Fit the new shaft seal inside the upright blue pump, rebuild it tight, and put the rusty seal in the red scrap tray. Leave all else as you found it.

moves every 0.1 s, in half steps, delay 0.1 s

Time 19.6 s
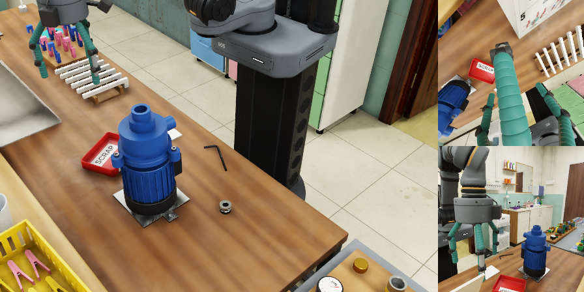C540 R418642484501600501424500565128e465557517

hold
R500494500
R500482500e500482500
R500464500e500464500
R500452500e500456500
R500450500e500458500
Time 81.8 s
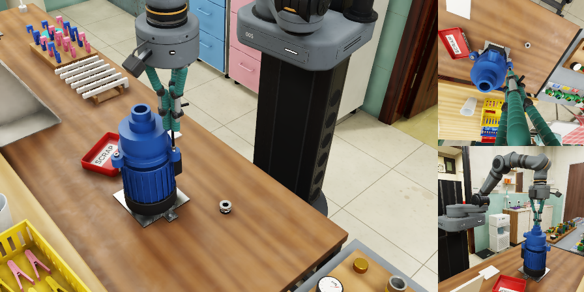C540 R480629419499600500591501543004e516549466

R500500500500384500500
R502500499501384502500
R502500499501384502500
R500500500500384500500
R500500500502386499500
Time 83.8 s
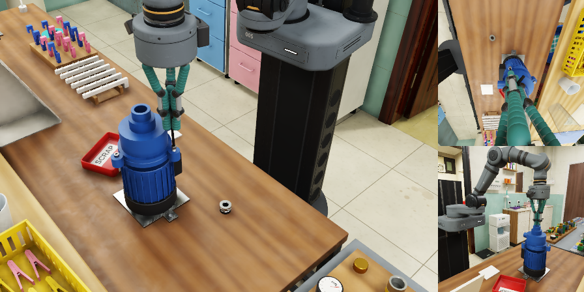C540 R479629420501600500518500402004e505543471

R500500500499434503500
R500500500500476500500
R500500500
hold
hold
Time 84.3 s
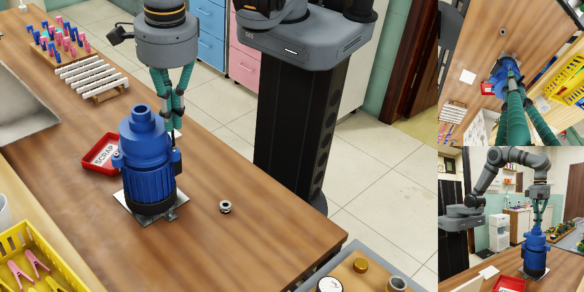C540 R479629420500600500546500411004e505543471

R500494500500498500500
R500490500
R500490500500498500500
R500494500500506500500
R500500500500548500500
R501502502500592500500
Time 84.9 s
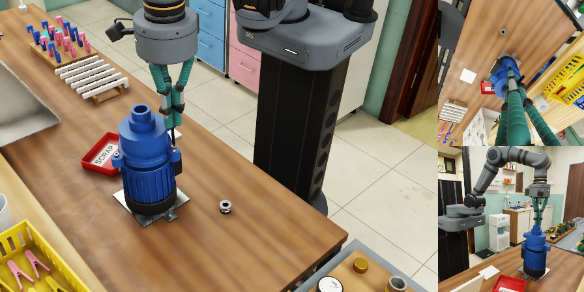C540 R479628420500600500541500409004e505543472

R503502501500610500500
R501500502500614500500
R501500502500614500500
R500500500499612498500
R500502500499614498500
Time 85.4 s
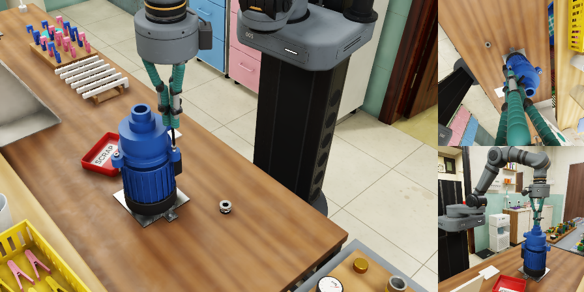C540 R480628420500600500442500419004e508542471

R501504502499606498500
R502506499500566500500
R502508499500514500500
R500506500500454500500e501502497
R499506498500408500500
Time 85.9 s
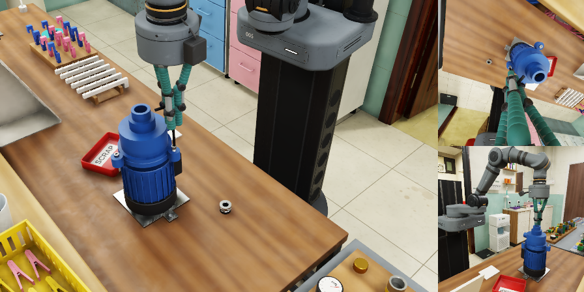C540 R480629420500600499408499461004e509543470

R499506498501390502500
R499506498501386502500
R499506498501386502500
R499506498501386502500
R501506497501384502500
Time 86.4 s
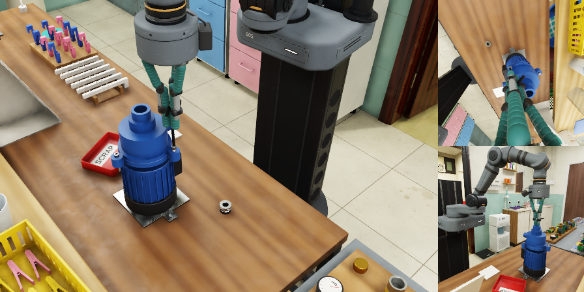C540 R480629420499600500485500401004e506542471

R501506497500394500500
R501506497502434499500
R501506497500474500500
hold
R500506500499498498500
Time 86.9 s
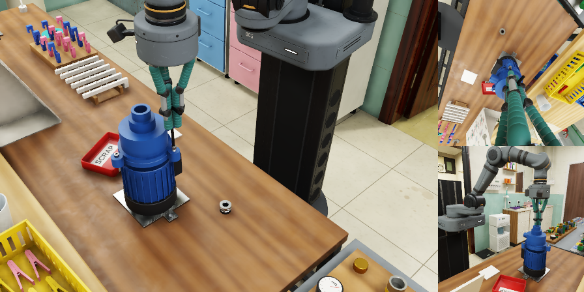C540 R479629420499600500545500411004e505543472

hold
hold
R500494500
R499484498500506500500
R497484490500538500500
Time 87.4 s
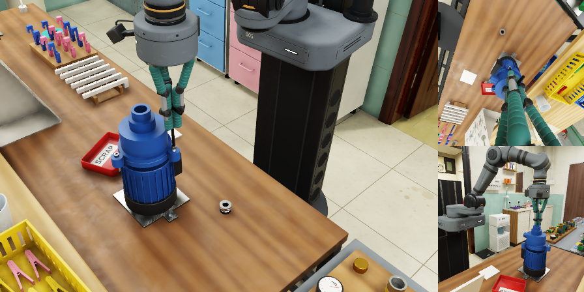C540 R479628420500600500545500411004e505542472

R493492483500572500500
R487498478502596499500
R486500476500610500500
R486500476500616500500
R487498478499616498500e503522473
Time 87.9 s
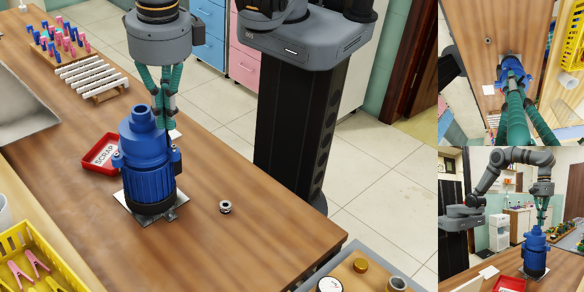C540 R477626415500600500466500406004e504547466

R484500477497616499500
R482500481498616501500
R477500488500616500500
R473500493499616498500
R471500494500614500500
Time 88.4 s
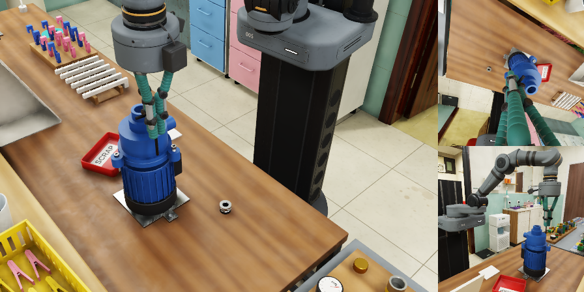C540 R472626410500600500401500489004e502554460

R470500492500616500500
R470500492498616501500
R472500496498616501500
R473500502498614501500e487530487
R474502506499614498500
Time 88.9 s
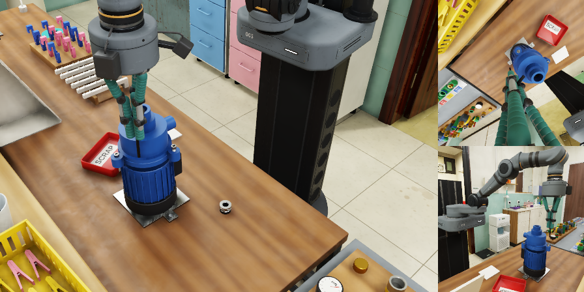C540 R464626408500600500446500584004e497562456

R477504512499616498500
R475504517500616500500
R478504518500614500500
R480504517500616500500
R479504515500616500500e490528499
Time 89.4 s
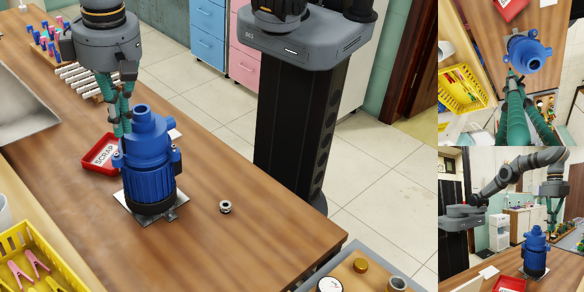C540 R457627412500600500551500586004e494567456

R480504514500614500500e489532497
R489502509500614500500
R497502502500616500500
R498502501500616500500
R500502500500614500500
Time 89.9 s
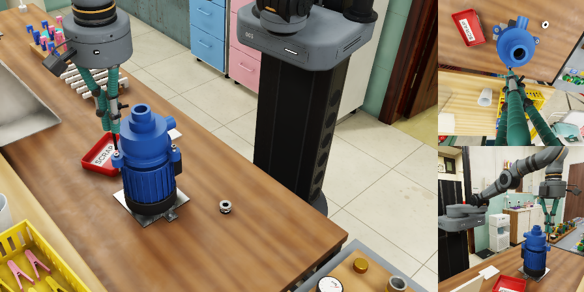C540 R454627414499600500600501492004e492575455

R500500500499610498500e496506498
R500500500499602498500
R499500503499578498500e495502499
R498502501499552498500e497494502
R500500500500532500500
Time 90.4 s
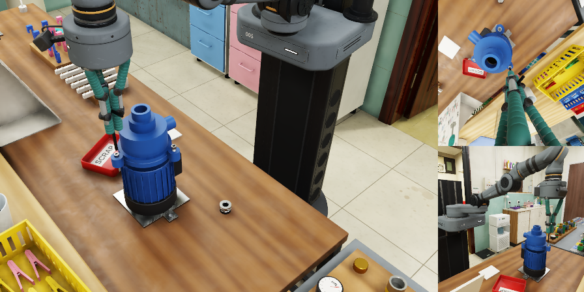C540 R453628415500600500556500417004e491576455

R500500500500518500500
hold
R500500500500502500500
hold
hold
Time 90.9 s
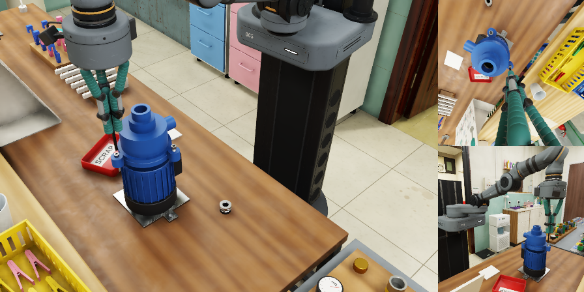C540 R453628415500600500545500411004e491576455

R501506497500498500500
R500514496500496500500
R499516498
R498512501500492500500
R498506501500452500500
R499506498503410501500
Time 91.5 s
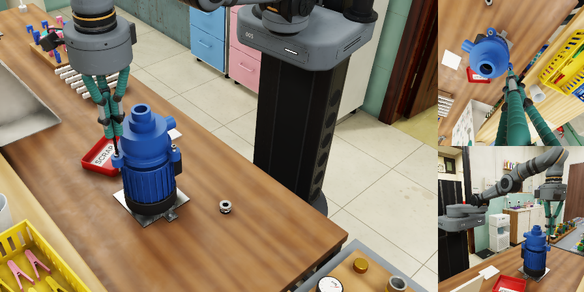C540 R453630414500600499553499415004e491576455

R499506498503392501500
R499506498500388500500
R499506498500388500500
R499506498501386502500
R499506498500386500500
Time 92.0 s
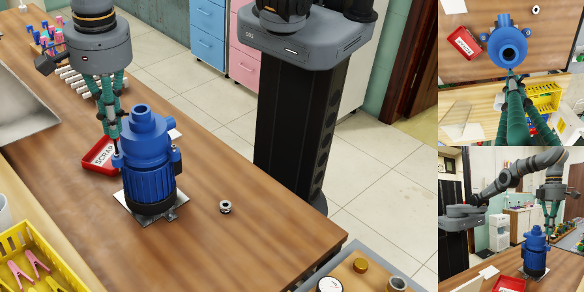C540 R454630414500600500600500501004e492569457

R499506498500388500500
R499506498500388500500e499486505
R498506497500388500500
R500506496500388500500
R501506497500388500500
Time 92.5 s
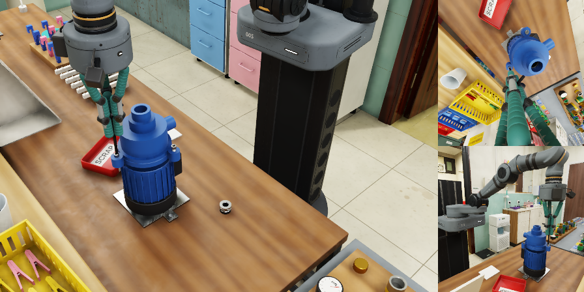C540 R453630414500600500547500588004e492564458

R501504497500386500500
R501504497500386500500
R501504497499388498500
R501504497499388498500
R501504497500388500500
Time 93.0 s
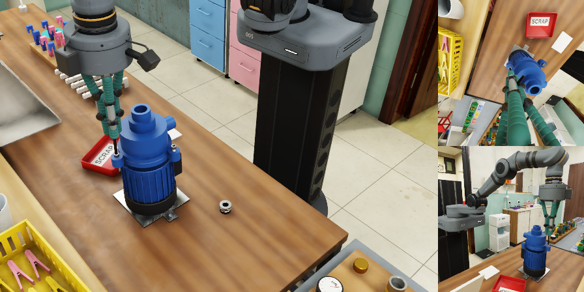C540 R453630415500600500445500584004e490560461

R502500496500388500500
R502500496500388500500
R502500496500388500500
R502500496499388498500e495498503
R501500497499388498500
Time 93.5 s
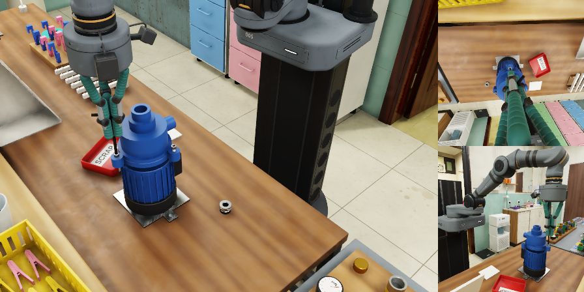C540 R453630415499600501400499491004e488558462

R502500496500390500500
R502500496500388500500
R502500496499388498500
R502500496499394498500
R503500498497436499500
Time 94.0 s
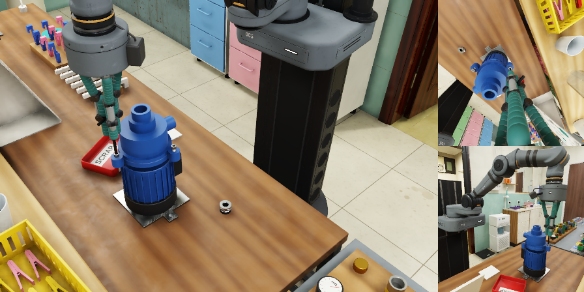C540 R453630415500600501459501409004e485559463

R503500498498480501500
R502500496500496500500
R502500496
hold
hold
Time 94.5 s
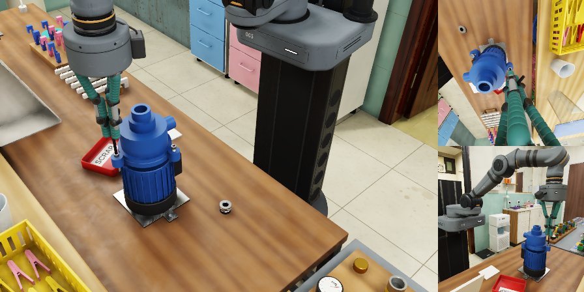C540 R453630414499600501477501403004e485559463

R502494499499500498500
R500490500499506498500
R501490502497548499500
R499494503497594499500
R498498501499614498500
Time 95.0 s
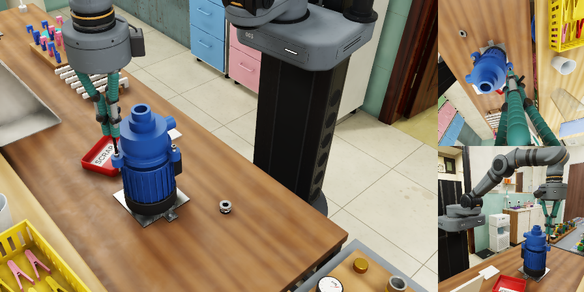C540 R453629415500600500454500411004e486557464

R498502501502616499500
R500502500502616499500
R500500500500616500500
R500498500500616500500e514504492
R500498500500618500500
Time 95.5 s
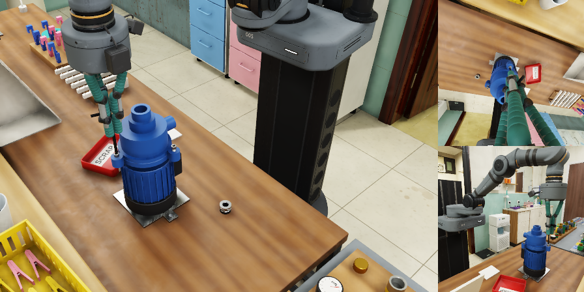C540 R453629415500600500400500502004e488559462

R502500499500618500500
R500502500500616500500
R498500501500616500500
R500500500500616500500
R502500499498618501500e513514490
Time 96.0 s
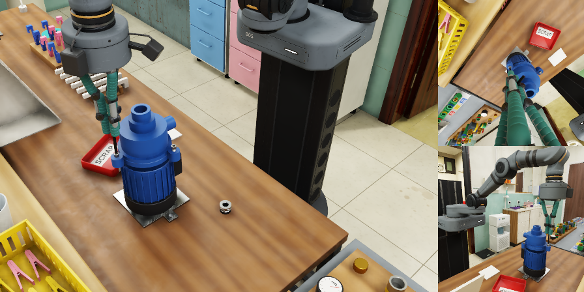C540 R453629415500600500458500591004e490561460

R500500500498618501500
R500498500500616500500
R500500500500616500500
R498502501500616500500
R500500500499618498500e499528491
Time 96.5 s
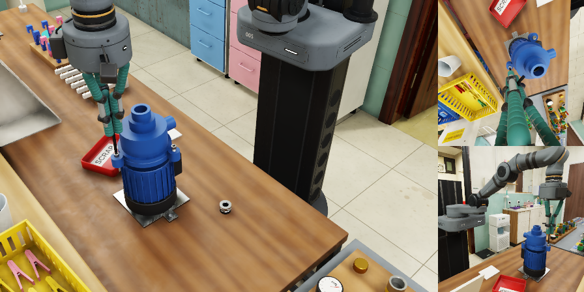C540 R453629415500600500564500577004e492565458

R500500500499616498500
R500502500500616500500
R500500500502616499500
R500500500500616500500
R498504501500618500500
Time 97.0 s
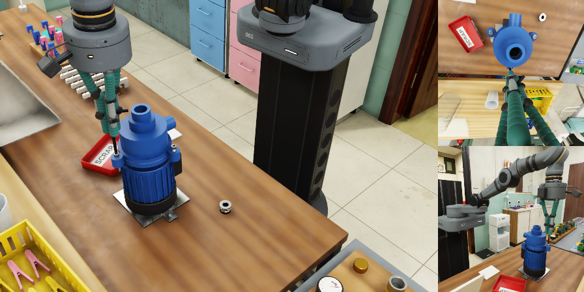C540 R453629414500600500597500477004e492572456

R500504500499610498500e492532491
R500506500500566500500
R500510500502514499500
R501506502502454499500
R498502501500406500500
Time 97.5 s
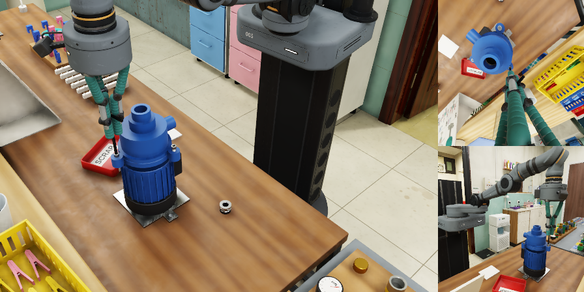C540 R453630414500600500569500428004e491576455

R501500502500386500500
R500500500501384502500
R500500500501384502500
R500500500501382502500e503480505
R500500500501382502500
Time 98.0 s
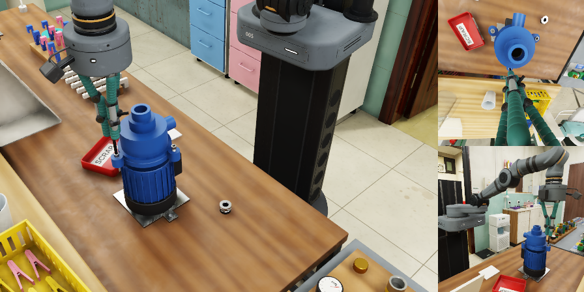C540 R453630414500600500596500527004e493569457

R500500500500384500500
R500500500502384499500
R500500500500384500500
R500500500500386500500
R500500500500384500500
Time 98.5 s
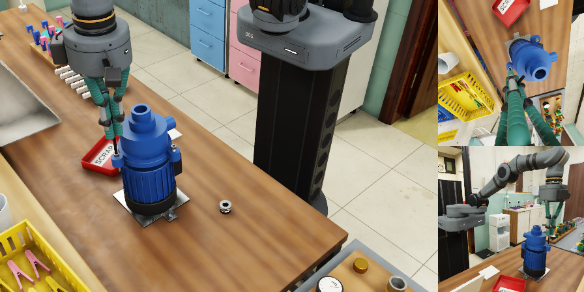C540 R453630415500600500518500598004e492563459

R500500500500384500500
R500500500500384500500
R500500500500384500500e493494504
R500500500500384500500
R500500500501384502500
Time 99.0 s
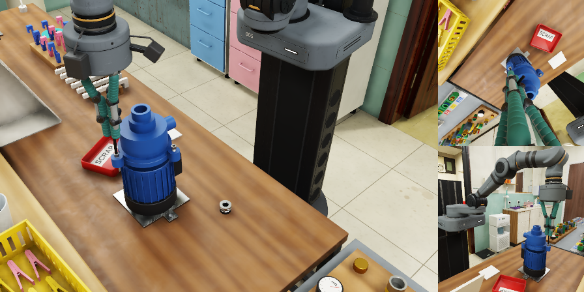C540 R453630415500600500420500560004e490559461

R500500500501382502500
R500500500500384500500
R500500500500384500500
R500500500500384500500
R500500500500384500500
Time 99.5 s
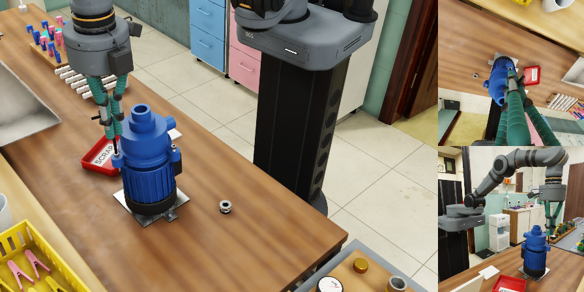C540 R453630415500600500411500454004e487558463

R500500500500384500500
R502500499501384502500
R502500499501384502500
R502500499500392500500
R500500500499432498500
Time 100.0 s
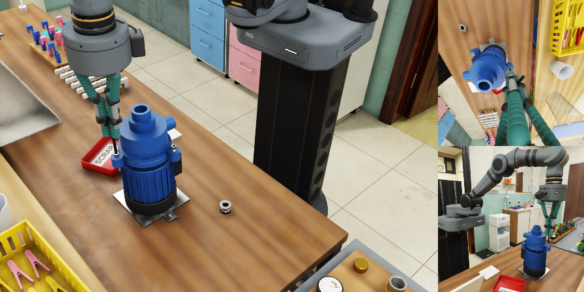C540 R453630415500600500502500400004e485558464

hold
R502500499500498500500
hold
hold
hold
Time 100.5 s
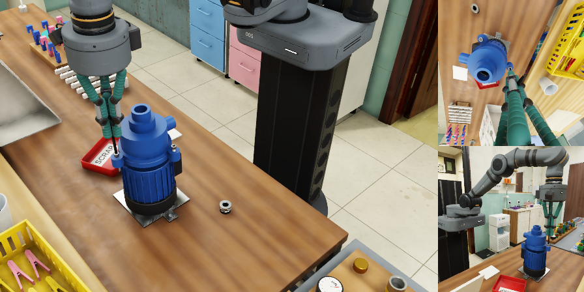C540 R453630415500600500521500402004e485558464

R500494500500498500500
R500488500500504500500
R501490502500546500500
R499496503500592500500
R500500500499614498500
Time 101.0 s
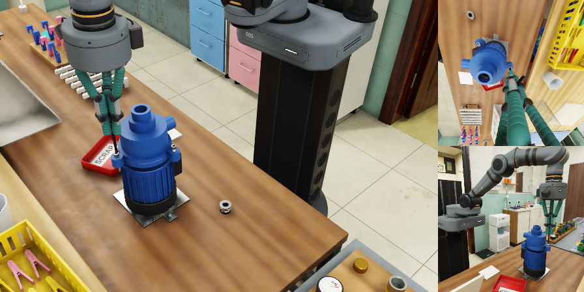C540 R453629415500600500486500401004e485558464

R500500500499616498500
R500500500500616500500e515502491
R500500500500614500500
R502500499502616499500
R500500500500616500500
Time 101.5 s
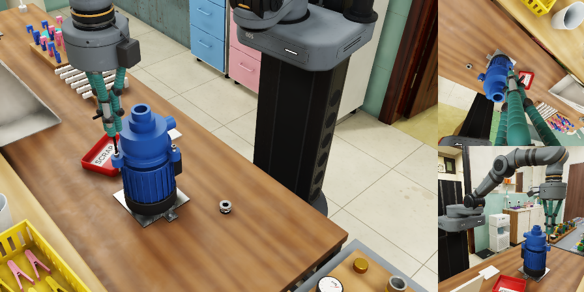C540 R453629415500600500405500468004e488559462

R498500501500618500500
R501500502500618500500
R502500499500616500500
R501500497499616498500
R500500500499618498500
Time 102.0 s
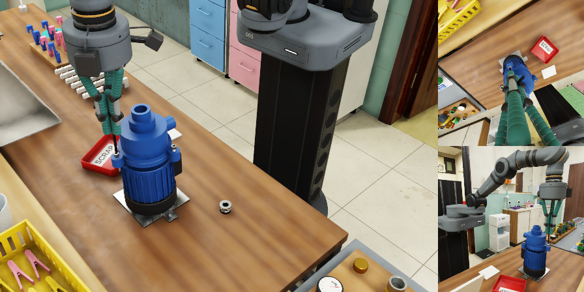C540 R454629414500600500430500571004e490560460

R498500501500618500500e511516491
R500500500500616500500
R501500497500616500500
R497500499500616500500
R498500501500616500500
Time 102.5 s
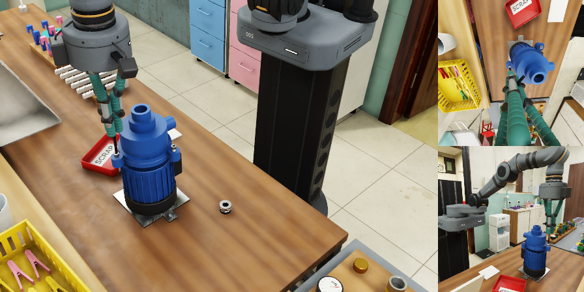C540 R453629414500600500534500594004e491565458

R500500500500616500500e503528489
R500500500500616500500
R500502500500618500500
R498502501500616500500
R500500500499616498500
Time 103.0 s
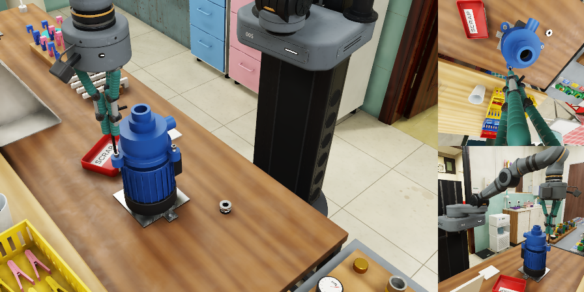C540 R453629414499600500599501510004e492572456

R501500502499616498500e492532491
R501502502502616499500e496524493
R500506500502608499500
R500508500500566500500
R498510501499516498500
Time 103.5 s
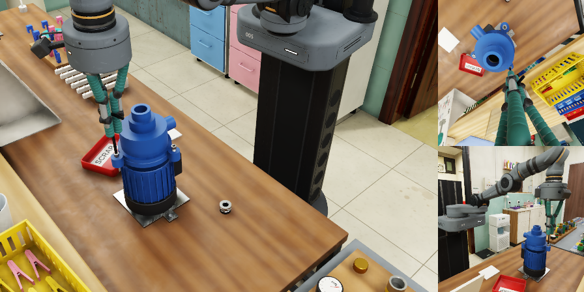C540 R453629415499600500566501425004e491578454

R503508501502454499500
R502508499502404499500
R502508499502384499500
R502508499502380499500
R502508499502380499500
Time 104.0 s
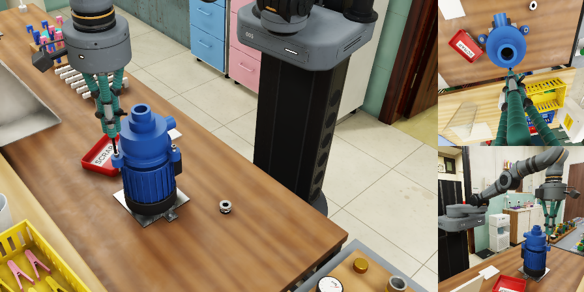C540 R453629415499600500600501494004e492572456

R502508499502382499500
R502508499502380499500
R502508499502380499500
R503508501502380499500e499484505
R503508501502380499500
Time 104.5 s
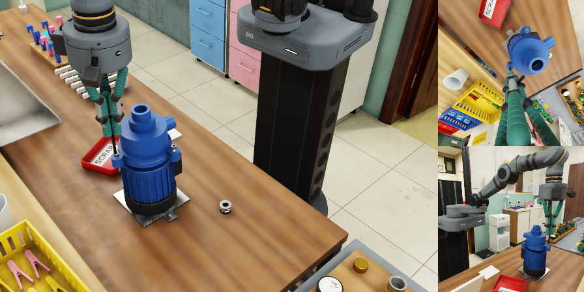C540 R453629414499600500549501587004e492565458

R503508501502380499500
R501508502502382499500
R501508502502382499500
R501508502502380499500
R501508502503380501500
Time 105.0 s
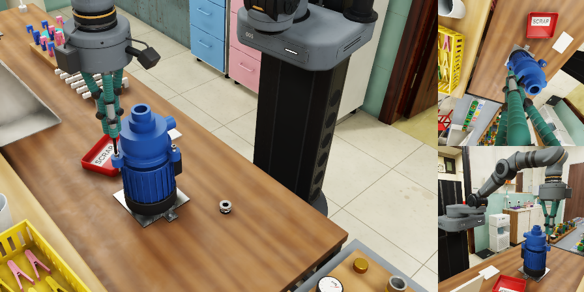C540 R453629415499600499443500582004e491560460

R500508500503380501500
R498508501503380501500
R498508501502380499500
R498508501502380499500
R498508501503380501500
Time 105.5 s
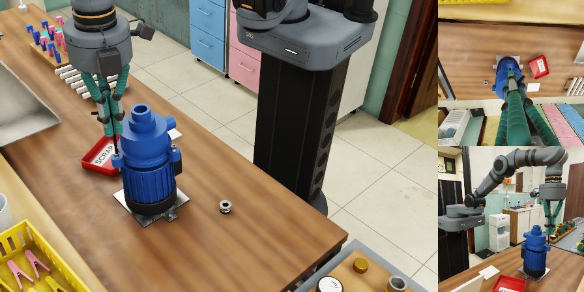C540 R453629415500600499401500485004e488558463

R498508501503382501500e497500502
R497508499501380502500e497500502
R497508499501380502500e493500504
R499508498501382502500
R499508498501380502500
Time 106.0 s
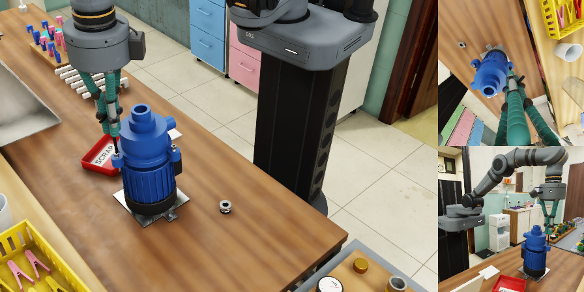C540 R453629415500600500470500405004e486558464

R499508498500388500500
R499508498502430499500
R499508498502474499500
hold
hold
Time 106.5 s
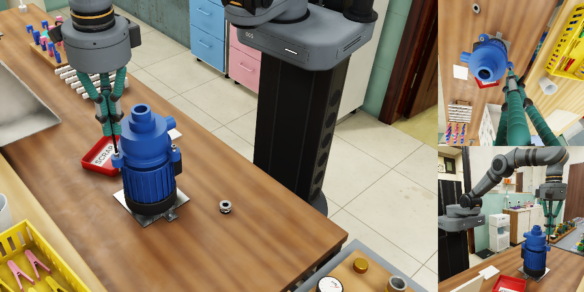C540 R453629415500600500522500403004e485558464

R499502498500496500500
R499496498500502500500
R499494498500546500500
R500496500500592500500
R501500502499612498500
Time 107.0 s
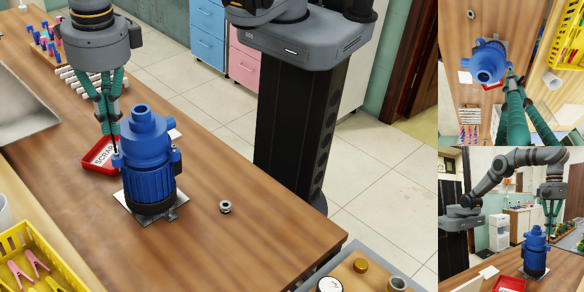C540 R453628415500600500487500401004e485559463

R503502501499616498500
R500500500500618500500
R500498500500616500500
R502500499500616500500
R502500499500616500500
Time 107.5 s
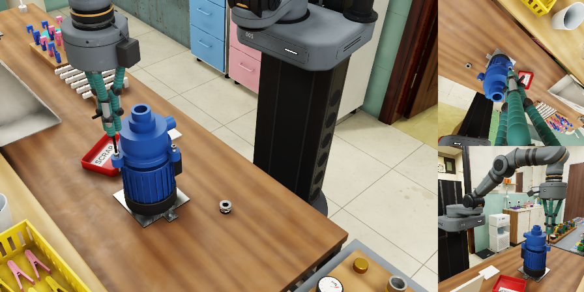C540 R453629415500600500405500467004e487558462

R502500499500618500500e515506491
R502500499499618498500
R502500499500616500500
R500500500500616500500
R498500501498616501500
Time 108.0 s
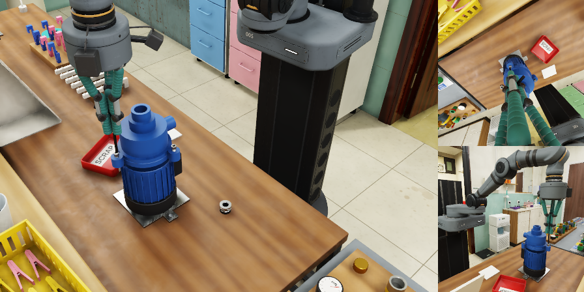C540 R453628415500600500430500571004e490560460

R500500500500618500500e508518490
R501500497500616500500
R499502498500616500500
R498500501500618500500
R498498501500618500500e501526490
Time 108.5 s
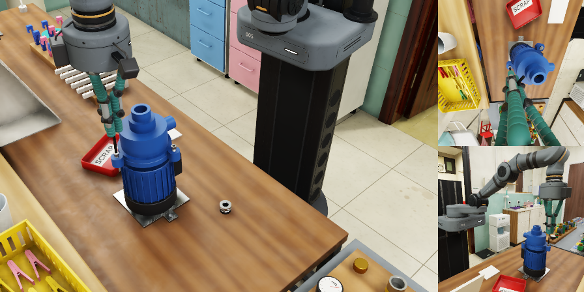C540 R453628414500600500533500594004e492565458

R499500498499618498500
R499502498500616500500
R498502501500616500500
R500500500500616500500
R500500500500618500500e498530492
